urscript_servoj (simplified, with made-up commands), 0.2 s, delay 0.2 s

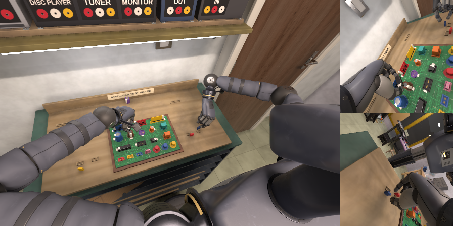R joints 78 37 -92 83 126 -94 -144, 445 -131 62, -6 42 -90, -100 -2 6, 7, tips 15 31 125, 16 62 125, 6 44 75, -10 40 66, -21 39 60. L joints 110 65 -124 119 74 -36 24, 498 221 115, 3 -2 -100, -80 60 -3, 19, tips 16 -24 124, 15 -69 125, 7 -45 63, -10 -43 56, -22 -42 51. Torso joints 718. Camera 78 252 739, 55 -29 -78, -34 -93 11
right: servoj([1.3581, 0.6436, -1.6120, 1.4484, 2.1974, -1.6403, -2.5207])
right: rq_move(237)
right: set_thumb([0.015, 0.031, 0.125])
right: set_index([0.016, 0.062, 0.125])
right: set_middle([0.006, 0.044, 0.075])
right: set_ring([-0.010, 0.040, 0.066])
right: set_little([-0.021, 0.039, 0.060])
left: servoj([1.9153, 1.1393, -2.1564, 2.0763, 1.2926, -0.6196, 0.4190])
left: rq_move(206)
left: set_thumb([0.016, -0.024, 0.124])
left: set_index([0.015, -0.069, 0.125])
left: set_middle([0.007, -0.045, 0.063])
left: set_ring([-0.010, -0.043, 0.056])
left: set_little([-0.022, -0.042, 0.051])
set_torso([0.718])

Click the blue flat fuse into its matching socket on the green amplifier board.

right: rq_move(236)
right: set_index([0.015, 0.062, 0.125])
right: set_little([-0.021, 0.039, 0.059])
left: servoj([1.8946, 1.1490, -2.1290, 2.0434, 1.6701, -0.6040, -0.1544])
left: rq_move(247)
left: set_thumb([0.016, -0.038, 0.121])
left: set_index([0.017, -0.057, 0.122])
